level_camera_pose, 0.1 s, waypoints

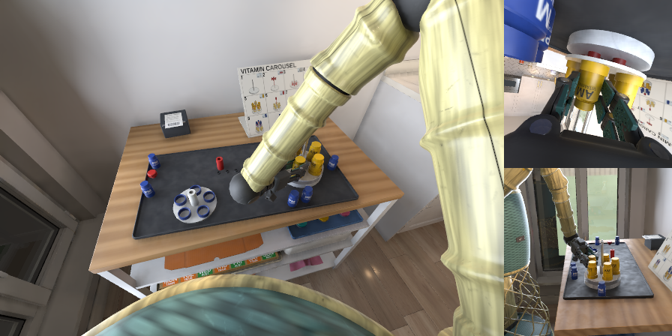R 153 482 481, 74 26 62, -64 0 77, 39. Camera 1372, 0 71 70, 100 0 0
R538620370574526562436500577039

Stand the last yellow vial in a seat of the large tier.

R538620370574526562436500577052
